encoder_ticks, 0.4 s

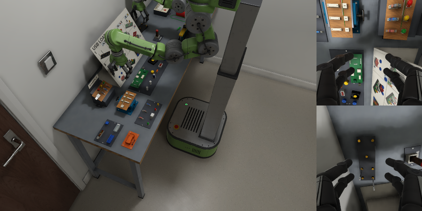R joints 1 14 49 42 131 133 -41, 592 -211 946, 0 0 -100, -99 16 0, 71, tips 18 -44 147, 18 43 147, -18 43 147, -18 -43 147. L joints 21 -24 83 54 120 148 -81, 447 336 986, 0 0 -100, 100 0 0, 67, tips 18 42 146, 18 -41 147, -18 -41 147, -18 41 147. Torso joints 778. Base. Camera -126 1127 1997, 23 -53 -81, -92 -39 -1
2065,2208,2601,2528,3540,3558,1580,71,18,-44,147,18,43,147,-18,43,147,-18,-43,147,2286,1774,2992,2661,3417,3729,1129,67,18,42,146,18,-41,147,-18,-41,147,-18,41,147,778,0,0,2048

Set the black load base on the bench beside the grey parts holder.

2062,2236,2538,2528,3580,3496,1623,72,18,-44,147,18,44,147,-18,44,147,-18,-44,147,2286,1774,2992,2660,3417,3729,1129,67,18,41,147,18,-42,147,-18,-42,147,-18,42,147,778,0,0,2048
